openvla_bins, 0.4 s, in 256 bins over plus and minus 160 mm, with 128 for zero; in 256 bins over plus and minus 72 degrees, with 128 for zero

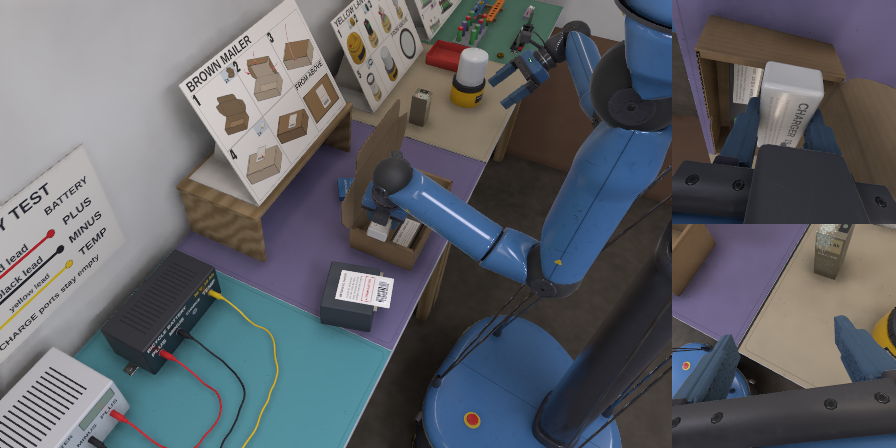R 452 -363 1469, -72 53 45, -13 -74 66, 94. L 107 -14 1194, 2 32 95, -92 -36 14, 45. Base. Camera 1012, 1 -66 -75

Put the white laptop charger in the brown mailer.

128 128 129 128 127 128 255 160 83 176 129 128 136 80 128 128 128
